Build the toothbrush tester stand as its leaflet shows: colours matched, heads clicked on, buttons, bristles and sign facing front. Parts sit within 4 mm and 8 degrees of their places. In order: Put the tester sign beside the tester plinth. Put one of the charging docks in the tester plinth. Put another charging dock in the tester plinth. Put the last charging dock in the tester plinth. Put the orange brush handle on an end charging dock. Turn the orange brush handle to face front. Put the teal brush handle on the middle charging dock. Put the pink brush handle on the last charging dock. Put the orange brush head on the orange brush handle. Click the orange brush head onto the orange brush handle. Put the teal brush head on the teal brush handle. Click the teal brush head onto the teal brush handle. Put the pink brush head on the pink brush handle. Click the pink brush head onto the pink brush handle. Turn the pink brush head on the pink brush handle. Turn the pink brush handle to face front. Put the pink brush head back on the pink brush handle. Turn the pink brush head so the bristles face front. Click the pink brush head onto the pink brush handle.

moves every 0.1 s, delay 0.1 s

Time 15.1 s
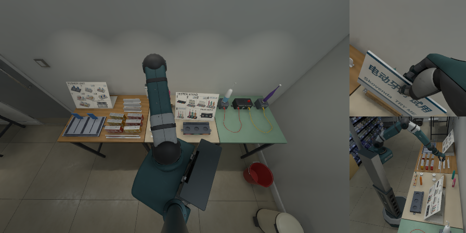C557 R457689444487599501500499600000t515539625i523555626m507554625e477571357 E436557

B487500500
B479500500
B470500500
B462500500
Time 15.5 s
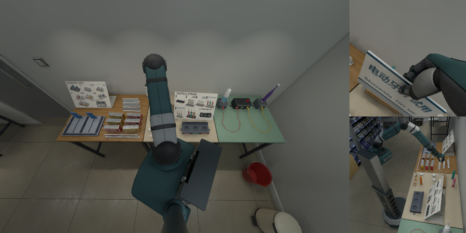C557 R457689444487599501500499600000t515539625i523555626m507554625e478571357 E436557

B454500500
B448500500
B443500500
B438500500
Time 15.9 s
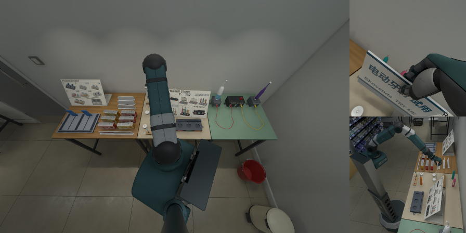C557 R457689444487599501500499600000t515539625i523555626m507554625e480571355 E436557

B435500500
B432500500
B431500500
B432500500
